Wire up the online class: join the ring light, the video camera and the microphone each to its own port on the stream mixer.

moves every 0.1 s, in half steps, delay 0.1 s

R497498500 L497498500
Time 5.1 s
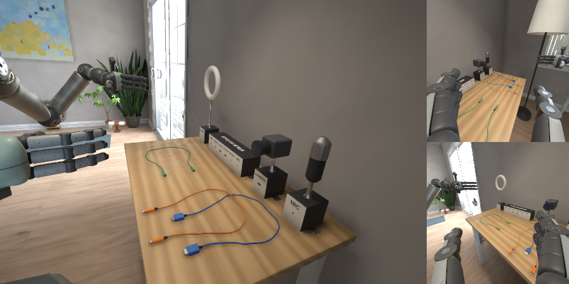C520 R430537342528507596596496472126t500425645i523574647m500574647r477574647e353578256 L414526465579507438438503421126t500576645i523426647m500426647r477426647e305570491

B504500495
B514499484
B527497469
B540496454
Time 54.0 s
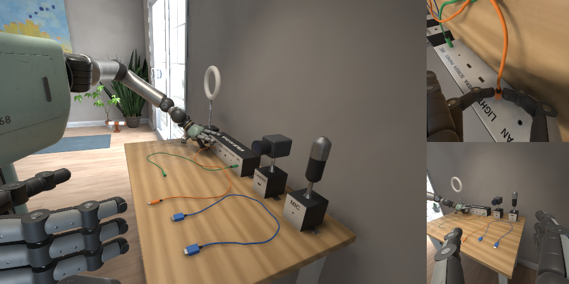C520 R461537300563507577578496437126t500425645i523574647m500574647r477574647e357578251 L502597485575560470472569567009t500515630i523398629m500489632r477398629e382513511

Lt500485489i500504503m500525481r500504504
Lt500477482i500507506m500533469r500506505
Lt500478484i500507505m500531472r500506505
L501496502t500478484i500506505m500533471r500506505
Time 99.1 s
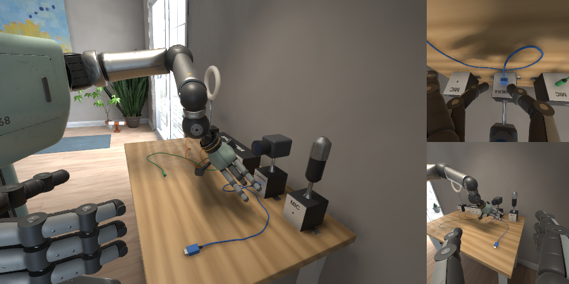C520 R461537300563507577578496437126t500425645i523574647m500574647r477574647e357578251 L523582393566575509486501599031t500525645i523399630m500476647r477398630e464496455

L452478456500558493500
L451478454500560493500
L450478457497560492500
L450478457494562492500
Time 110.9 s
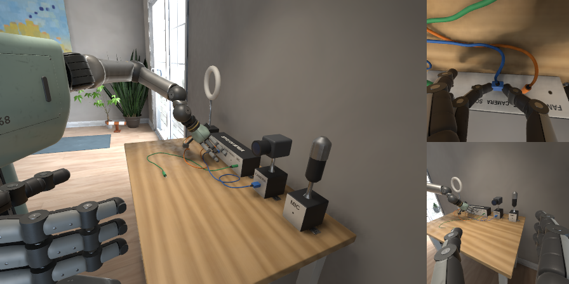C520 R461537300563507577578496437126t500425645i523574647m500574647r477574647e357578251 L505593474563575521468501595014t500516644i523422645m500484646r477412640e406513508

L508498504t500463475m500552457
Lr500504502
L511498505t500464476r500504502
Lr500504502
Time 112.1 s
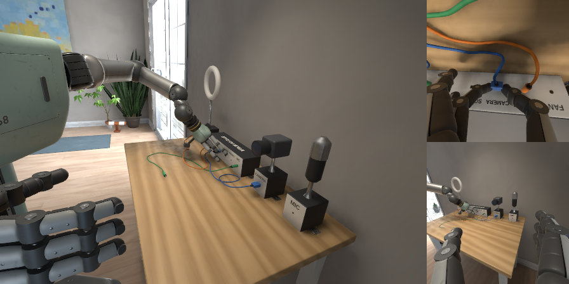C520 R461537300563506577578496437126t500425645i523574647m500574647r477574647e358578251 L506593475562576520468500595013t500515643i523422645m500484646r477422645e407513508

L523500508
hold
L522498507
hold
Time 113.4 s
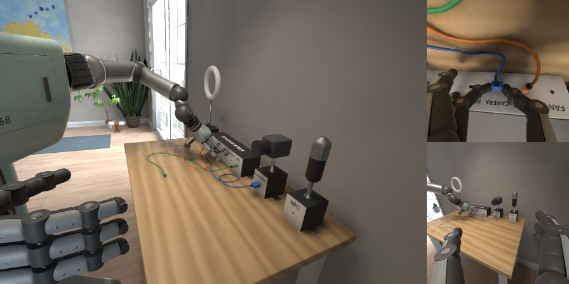C520 R461537300563507577578496437126t500425645i523574647m500574647r477574647e358578251 L507593475563575521468501595013t500515643i523422645m500484646r477422645e407513508

L494496495
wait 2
L495496493t500480491m500532483
L497496495t500500499m500501500
Lt500501500m500500501
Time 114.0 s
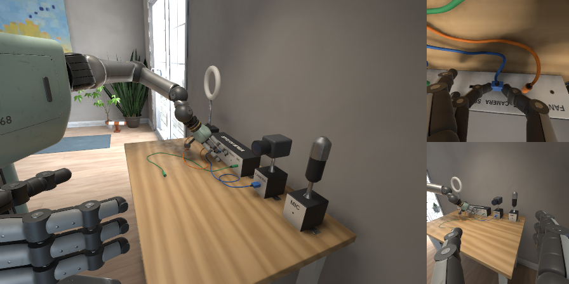C520 R461537300563507577578496437126t500425645i523574647m500574647r477574647e357578251 L507593475563575521468501595015t500516643i523422645m500483647r477422645e407513508

Lm500499500
Lt500499499
Lt500500499m500500499
Lt500502499m500497499
L496496498t500502499
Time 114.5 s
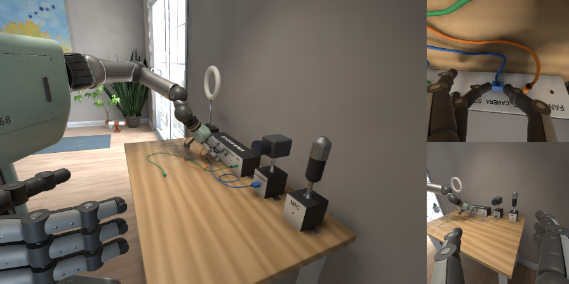C520 R461537300563507577578496437126t500425645i523574647m500574647r477574647e357578251 L507593475563575521468501595020t500519643i523422645m500481647r477422645e407513508

L484488494
L470480489t500501500
L456468482500502500500t500502501i500491495m500498500r500491495
L446460475500506497500t500502502i500486492r500486492
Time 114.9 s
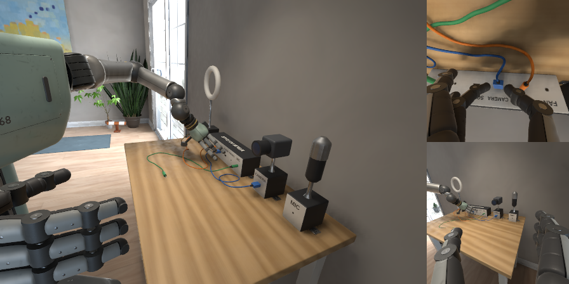C520 R461537300563507577578496437126t500425645i523574647m500574647r477574647e357578251 L501589472563575520469501595024t500520643i523421644m500479646r477421644e402514509

L441458468501522492500t500503502i500482490r500486492
L441458465502538486500i500485490r500487492
L448464468502546486500t500502501r500490493
L459474470502546489500i500493494r500491494e387540492
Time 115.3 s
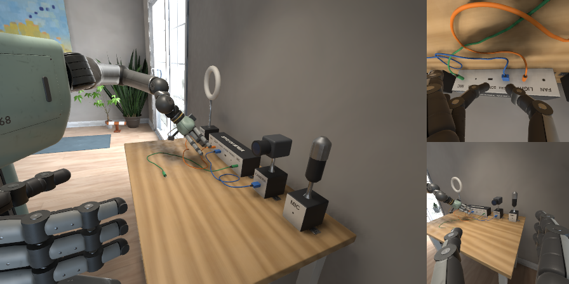C520 R461537300563507577578496437126t500425645i523574647m500574647r477574647e357578251 L489581465571570505492501600028t500523645i523403634m500478646r477405635e379520510

L473486472501542492500r500493495e422532486
L481494477501538494500e446522486
L485498482500532497500i500498499r500498498
L485498486499526498500
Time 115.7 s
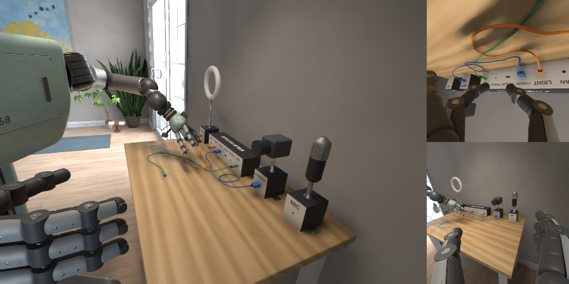C520 R461537300563507577578496437126t500425645i523574647m500574647r477574647e357578251 L484579459573567485521500598028t500524645i523398629m500477646r477399630e366525508

L488500489499522498500
L491498491499514498500r500497497
L494498495500508500500
hold
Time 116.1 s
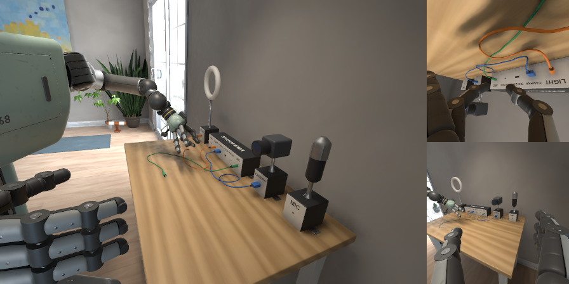C520 R461537300563507577578496437126t500425645i523574647m500574647r477574647e357578251 L482579457570567476532500595028t500524645i523397629m500477646r477400632e363526507

hold
Lt500501500
Lt500508503m500493503
Lt500525505m500476505
Lt500538504m500459503
Lt500542499m500456498
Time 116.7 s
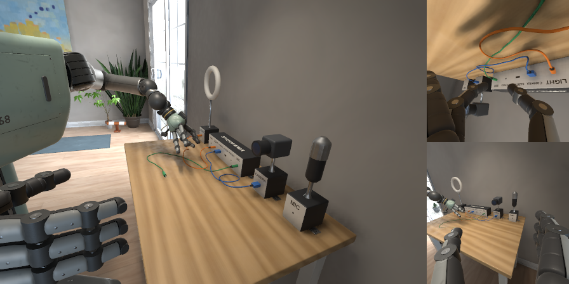C520 R461537300563507577578496437126t500425645i523574647m500574647r477574647e357578251 L482579457570567476532501595053t500535649i523398629m500465650r477400631e363526507

hold
Lt500522495
hold
hold
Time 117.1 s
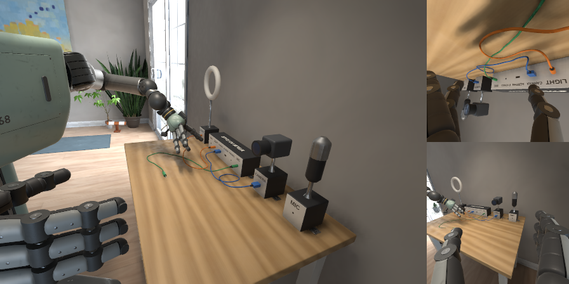C520 R461537300563507577578496437126t500425645i523574647m500574647r477574647e357578251 L482579457570567476532501595126t500571647i523398629m500428648r477400631e363526507

L486502490500510500500t500501498m500500499r500498498
L472506481498520501500t500496499m500504499
L459512470496528501500t500492499m500508499
L452514463496534501500t500490500m500510500r500497497e474506491
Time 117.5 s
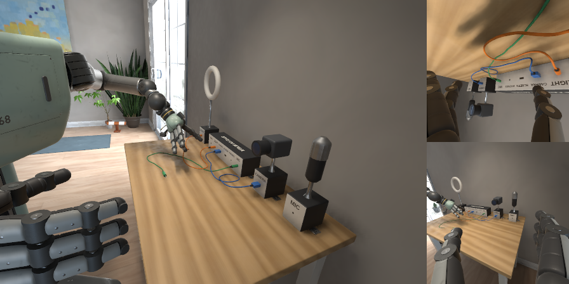C520 R461537300563507577578496437126t500425645i523574647m500574647r477574647e357578251 L479580454567567468541502591124t500572645i523398629m500430647r477400632e360526506

L443518457498542504500t500489500m500510500e479504495
L437520452497546507500t500491500m500511500
L437520452500546510500t500493500m500511500
L442520455502544510500t500494500m500511500
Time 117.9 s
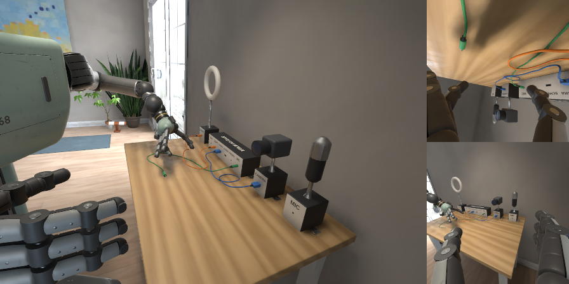C520 R461537300563507577578496437126t500425645i523574647m500574647r477574647e358578251 L466585444551568448567506574100t500561645i523398629m500442647r477401632e358525506

L449520462505538511500t500494500m500511500
L460518467506532508500t500493499m500512496
L472522471507528507500t500493499m500512492e545490512
L484528477507524507500t500492499m500511488e552492512
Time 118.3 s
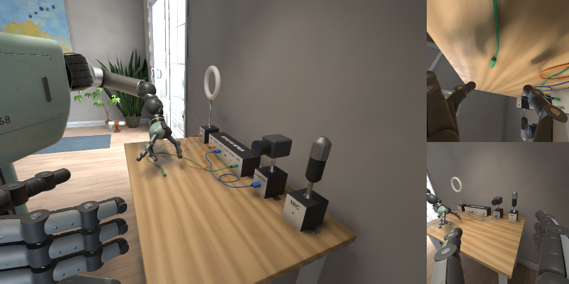C520 R461537300563507577578496437126t500425645i523574647m500574647r477574647e358578251 L455590436531574440584508553080t500554645i523398629m500457645r477401632e366521508

L497526485506516505500t500492498m500510487e549492510
L500522490505512504500t500491496m500510491
L498512494t500491492m500510495
Lt500490489m500510498
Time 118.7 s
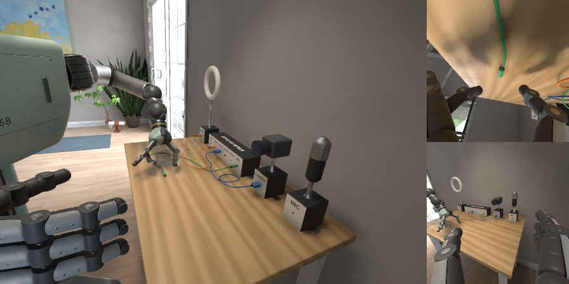C520 R461537300563507577578496437126t500425645i523574647m500574647r477574647e358579251 L455595433521577440589510544060t500546644i523398629m500469632r477401632e374520510

Lt500490487m500505499
Lt500490490m500505500
Lt500491494m500505500
Lt500493498
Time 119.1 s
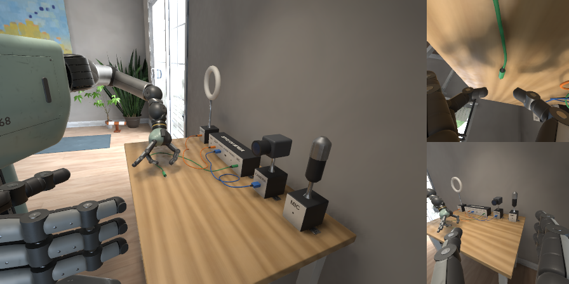C520 R461537300563507577578496437126t500425645i523574647m500574647r477574647e358578251 L454595433521577440590510543037t500532629i523398629m500477630r477401632e374520510

L500498500t500494500
L502498499t500494501
Lt500495501
hold
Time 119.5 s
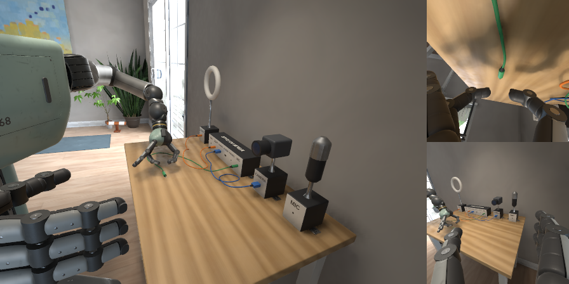C520 R461537300563507577578496437126t500425645i523574647m500574647r477574647e358578251 L455595433521577440590510543026t500525629i523398629m500481630r477401632e375520510

Lt500501500
Lt500498499i500501501m500506498r500498498
L498508497503500500500t500498500i500500499m500500501r500497497
L499524496506502501500t500496498i500501500m500505498
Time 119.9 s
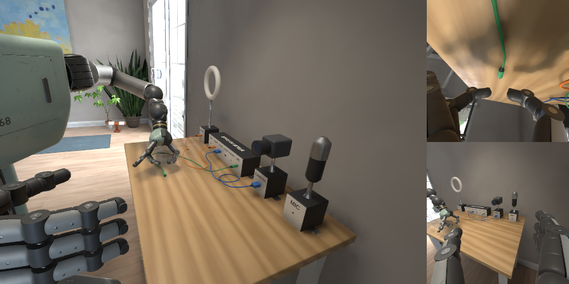C520 R461537300563507577578496437126t500425645i523574647m500574647r477574647e358578251 L455596433521578440590509543021t500523629i523398630m500484630r477402633e376520510

L501534494507502503500t500498500i500499499m500497501r500497498
L502536496507502503500i500496496
L499530496i500496496r500496496
L497522500i500496496
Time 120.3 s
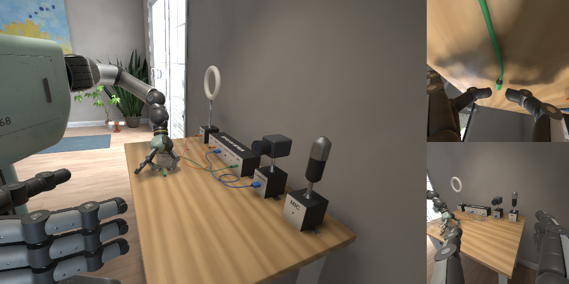C520 R461537300563507577578496437126t500425645i523574647m500574647r477574647e358578251 L455604432518580443590509542022t500521629i523400631m500482630r477399631e383519510

L497514500r500498498
hold
L497502500i500495495
Lt500500501i500495495
Li500495495
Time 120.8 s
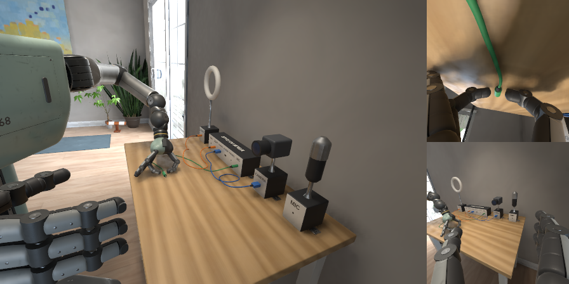C520 R461537300563507577578496437126t500425645i523574647m500574647r477574647e358578251 L455605432519580444590509542022t500521628i523398630m500481630r477397629e383518511

Lt500497501i500498498m500503500
Lt500496501i500499499m500505500
Lt500496501
Lt500496501m500505500
Lm500505500
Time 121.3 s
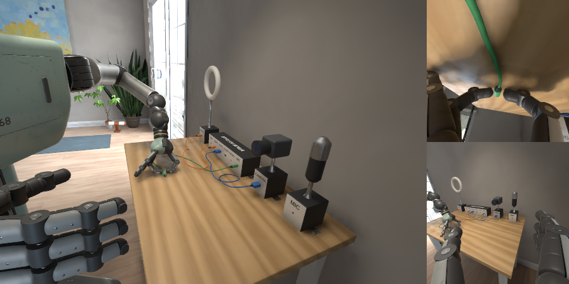C520 R461537300563507577578496437126t500425645i523574647m500574647r477574647e358578251 L455605432519580444590509542013t500517628i523399630m500486631r477397629e383518510

Lt500497500m500505500
Lt500497500m500505500
Lt500496500m500505500
Lt500501500m500501499
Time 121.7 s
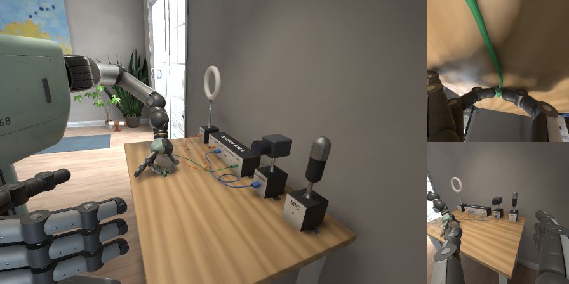C520 R461537300563507577578496437126t500425645i523574647m500574647r477574647e358578251 L455605432519580443590509542007t500514629i523399630m500490631r477397629e383518511

Lt500499499i500500499m500504497r500502502
Lt500498498i500504503m500507495r500506505
Lt500497498i500507506
Lt500496499i500508507m500507497r500506505
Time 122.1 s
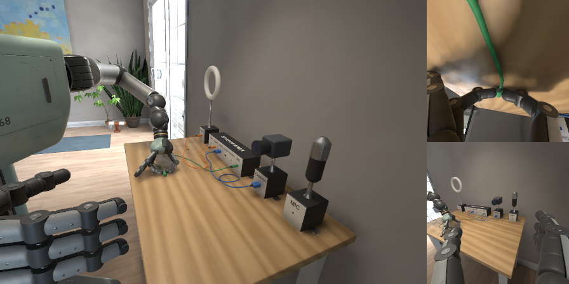C520 R461537300563507577578496437126t500425645i523574647m500574647r477574647e358578251 L455605432518580443590509542006t500515628i523401632m500491630r477402633e383518510

Li500509507r500506505
Lt500496498r500506505
Lt500496498r500507505
Lr500507504
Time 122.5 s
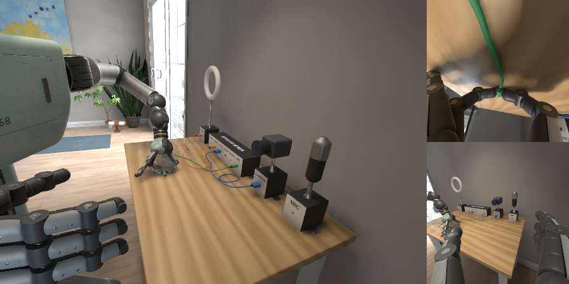C520 R461537300563507577578496437126t500425645i523574647m500574647r477574647e358578251 L455605432518580443590510542006t500515628i523402633m500491630r477408638e384518511

L502492499502498499500t500491495i500507505m500514491r500503502
L504472495t500485491i500506505m500522484r500502501
L516462484500492497500t500482487i500506504m500527477r500504502
L534466469500480497500t500485490i500506504m500524482r500505503
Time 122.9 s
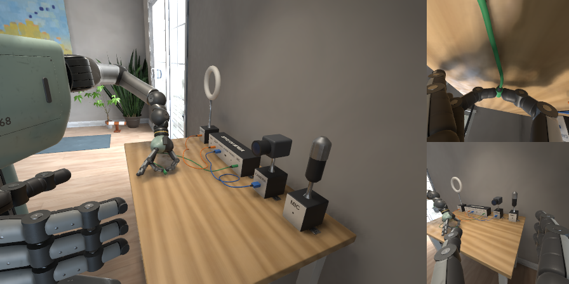C520 R461537300563507577578496437126t500425645i523574647m500574647r477574647e358578251 L457601430520581444589510545006t500514629i523408638m500491631r477413641e384518511

L551472451502472499500t500487492i500507504m500520486r500507504
L568474440500466500500t500491495i500507504m500515491r500507504
L577474436500462500500r500504502
L580474434500460500500t500490494i500505503m500516490e625470473
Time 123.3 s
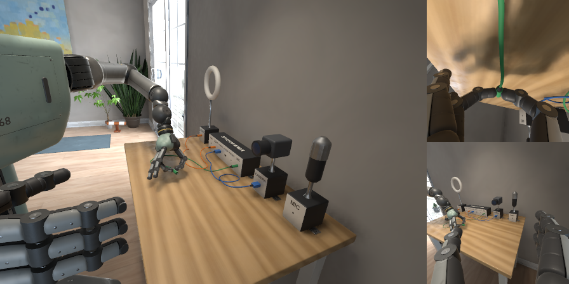C520 R461537300563507577578496437126t500425645i523574647m500574647r477574647e358578251 L472595418533581451575509566005t500514629i523416642m500491631r477420645e402515509

Re495494503 L581474428500456500500t500488492m500519487e639460458
L583474430500456500500t500486491i500503501m500522485e641458440
L584476428500456500500t500484490i500501500m500524482r500501500e646460419
L586478427500456500500t500482488m500526479e639460402
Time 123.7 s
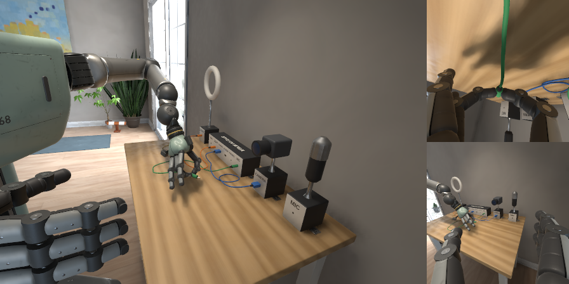C520 R461537300563507577578496437126t500425645i523574647m500574647r477574647e357578251 L491590403547581464550509586005t500514629i523420644m500491631r477420645e432507496

L586486427500456500500t500481486i500502501m500528476e631462383
L584498428500456500500i500503501r500501500e618470368
L586504427500454500500
L587504426500454500500
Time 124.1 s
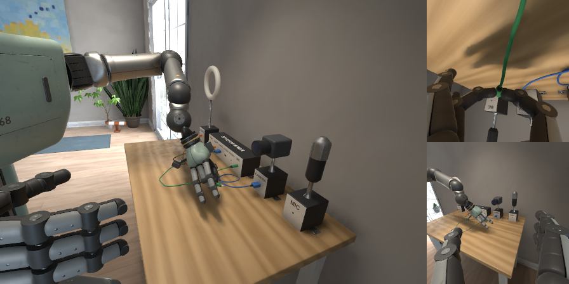C520 R461537300563507577578496437126t500425645i523574647m500574647r477574647e357578251 L511588387556580482519509598005t500514629i523422645m500491631r477422645e458500469

L586508427500454500500
L587508429500456500500
L580508434500458500500e538518356
L575508440500462500500e524520363
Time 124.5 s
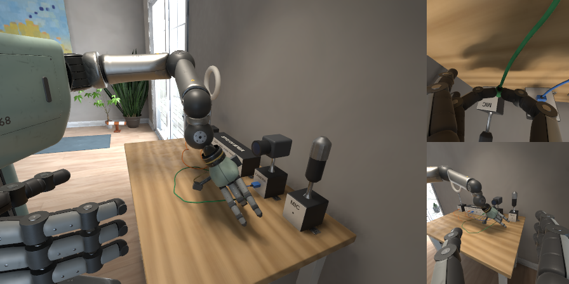C520 R461537300563507577578496437126t500425645i523574647m500574647r477574647e357578251 L530590371559580501486509599005t500514629i523422645m500491631r477422645e470502437

L568510450500466500500e513526376
L561514469500470500500e503530397
L555518488500476500500e498530421
L545522508499484498500
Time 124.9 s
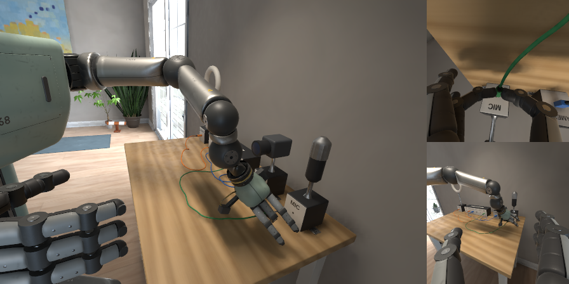C520 R461537300563507577578496437126t500425645i523574647m500574647r477574647e357578251 L544593363557581515464509593005t500514629i523422645m500491631r477422645e471508415

L534522517499488498500
L524516517499492498500t500484488i500501501m500525480r500502501
L515510511t500487491i500505502m500520485r500505502
L503502505500498500500t500491494i500504502m500515490
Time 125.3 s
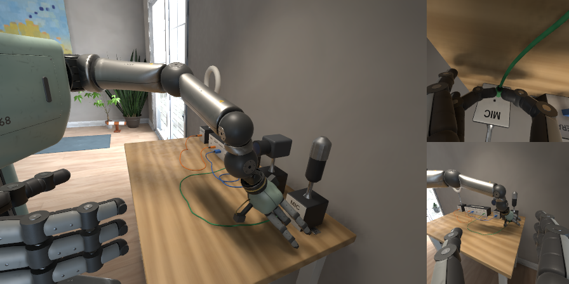C520 R461537300563507577578496437126t500425645i523574647m500574647r477574647e357578251 L550597366557580518458510590005t500514629i523423646m500491631r477424646e471512411

Li500502500r500501501
L498498501i500499499r500498500
hold
Li500497499r500498499
hold
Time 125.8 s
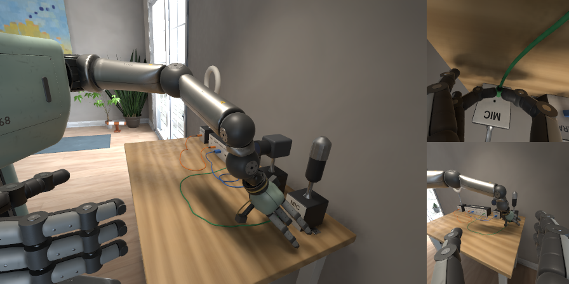C520 R461537300563507577578496437126t500425645i523574647m500574647r477574647e357578251 L550597366556581518458509590005t500514629i523423645m500491631r477423646e471512410

hold
L496498505
hold
hold
L498498501
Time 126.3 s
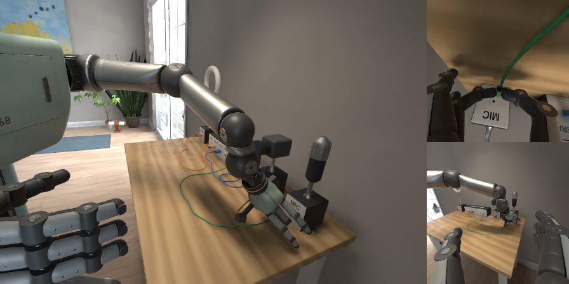C520 R461537300563507577578496437126t500425645i523574647m500574647r477574647e357578251 L550597366556581518458509590005t500514629i523423645m500491631r477423645e471512411

hold
Lt500489493m500517489
L501496502t500488492m500518487
L504492499500502500500m500519487
L506490498
L507492500498502501500
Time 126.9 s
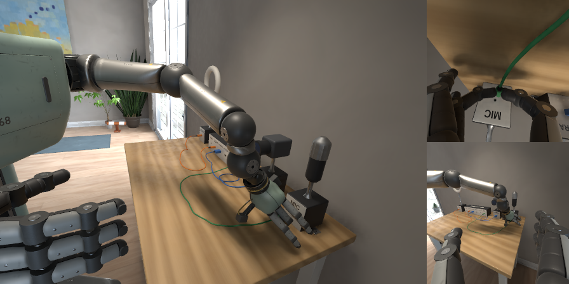C520 R461537300563507577578496437126t500425645i523574647m500574647r477574647e357578251 L551596366556581518458509591005t500514629i523423645m500491631r477423645e471512410

L506492501498502501500
L507492503
L505494504
L505496504
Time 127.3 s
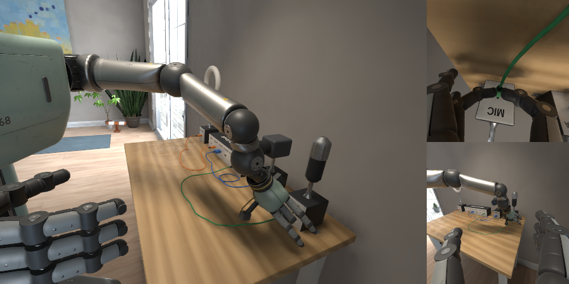C520 R461537300563507577578496437126t500425645i523574647m500574647r477574647e357578251 L553595366556581517459509591005t500514629i523423645m500491631r477423645e471512410

L505498504
L506498505
L505498507
L505498507
